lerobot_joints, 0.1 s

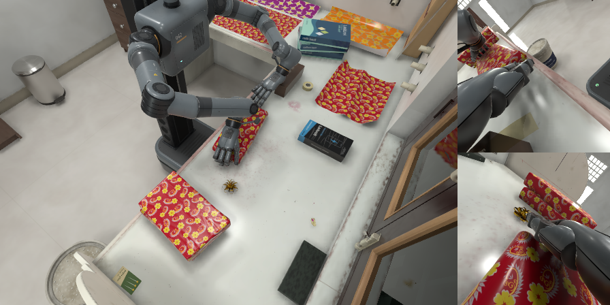R joints 82 57 -96 102 -124 104 -34, 515 -257 849, 13 -23 -96, 16 -96 25, 0, tips 66 95 80, 27 81 105, 6 85 111, -16 79 105. L joints 24 59 -30 117 98 -75 -57, 450 148 842, -1 -7 -100, 20 98 -7, 28, tips 58 -103 74, 33 -142 96, 6 -153 102, -22 -144 97. Torso joints 612. Camera 837 -724 1759, -32 45 -84, 81 58 0
{"right_j1.pos": 82.0, "right_j2.pos": 56.8, "right_j3.pos": -96.1, "right_j4.pos": 101.6, "right_j5.pos": -124.4, "right_j6.pos": 104.2, "right_j7.pos": -34.1, "right_grip.pos": 0, "right_thumb_x.pos": 66.4, "right_thumb_y.pos": 95.2, "right_thumb_z.pos": 79.6, "right_index_x.pos": 27.2, "right_index_y.pos": 80.8, "right_index_z.pos": 104.6, "right_middle_x.pos": 5.6, "right_middle_y.pos": 85.1, "right_middle_z.pos": 110.7, "right_ring_x.pos": -15.8, "right_ring_y.pos": 78.9, "right_ring_z.pos": 105.3, "left_j1.pos": 24.2, "left_j2.pos": 59.4, "left_j3.pos": -30.3, "left_j4.pos": 117.3, "left_j5.pos": 98.1, "left_j6.pos": -74.5, "left_j7.pos": -57.3, "left_grip.pos": 29, "left_thumb_x.pos": 57.8, "left_thumb_y.pos": -103.1, "left_thumb_z.pos": 73.8, "left_index_x.pos": 33.3, "left_index_y.pos": -142.5, "left_index_z.pos": 96.5, "left_middle_x.pos": 5.6, "left_middle_y.pos": -152.7, "left_middle_z.pos": 101.9, "left_ring_x.pos": -21.8, "left_ring_y.pos": -143.8, "left_ring_z.pos": 97.3, "t1.pos": 612.1}

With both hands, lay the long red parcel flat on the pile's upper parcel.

{"right_j1.pos": 81.9, "right_j2.pos": 55.9, "right_j3.pos": -95.9, "right_j4.pos": 101.2, "right_j5.pos": -124.1, "right_j6.pos": 104.6, "right_j7.pos": -33.7, "right_grip.pos": 0, "right_thumb_x.pos": 65.9, "right_thumb_y.pos": 95.8, "right_thumb_z.pos": 79.1, "right_index_x.pos": 27.3, "right_index_y.pos": 80.7, "right_index_z.pos": 104.5, "right_middle_x.pos": 5.6, "right_middle_y.pos": 85.1, "right_middle_z.pos": 110.8, "right_ring_x.pos": -15.4, "right_ring_y.pos": 79.4, "right_ring_z.pos": 105.9, "left_j1.pos": 24.7, "left_j2.pos": 58.7, "left_j3.pos": -30.9, "left_j4.pos": 117.2, "left_j5.pos": 97.6, "left_j6.pos": -74.5, "left_j7.pos": -56.7, "left_grip.pos": 29, "left_thumb_x.pos": 57.9, "left_thumb_y.pos": -103.0, "left_thumb_z.pos": 73.9, "left_index_x.pos": 33.6, "left_index_y.pos": -142.2, "left_index_z.pos": 96.7, "left_middle_x.pos": 5.6, "left_middle_y.pos": -152.8, "left_middle_z.pos": 101.8, "left_ring_x.pos": -21.9, "left_ring_y.pos": -143.8, "left_ring_z.pos": 97.3, "t1.pos": 612.0}
